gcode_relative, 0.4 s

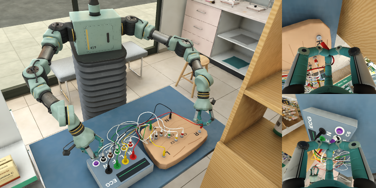R 703 -171 127, 27 38 -88, -96 15 -23, 1, tips 0 -9 132, 6 4 129, -8 6 132. L 697 390 110, 45 -13 -88, 67 71 23, 1, tips 0 8 132, 6 -4 129, -7 -7 133. Base. Camera 1313 -240 929, -73 32 -61, 37 93 4

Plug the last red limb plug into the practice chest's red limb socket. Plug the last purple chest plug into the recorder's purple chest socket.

T1 G91 G1 X-0.3 Y0.4 Z-0.5 A0.0 B0.0 C0.0 S0.0
T2 G91 G1 X0.4 Y-0.6 Z-0.2 A-0.1 B0.0 C0.2 S0.0
T2 M100 (index) -1.1 -0.1 0.3
T2 M100 (middle) -0.3 0.3 1.0
